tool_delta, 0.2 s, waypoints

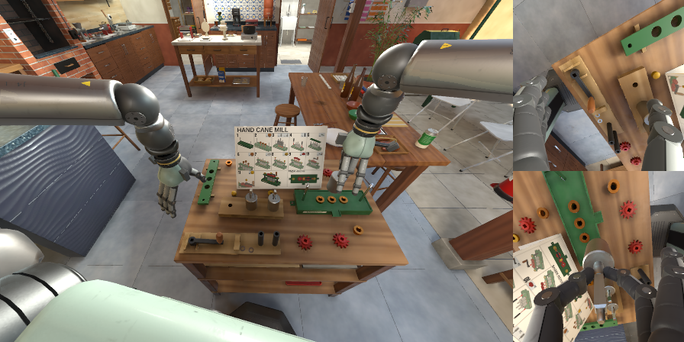R 281 398 388, -1 100 1, -20 1 -98, 9, tips 0 -14 144, 23 85 143, 0 13 146, -23 89 140. L -230 456 337, 1 100 0, 54 -1 84, 126, tips 0 76 145, 23 -74 147, 0 -74 147, -23 -74 147. Base. Camera 678, 0 72 69, 100 0 0

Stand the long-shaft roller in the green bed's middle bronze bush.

R507498513500500497491t500525486i500500500m500462474r500501499 L501499500500500500500
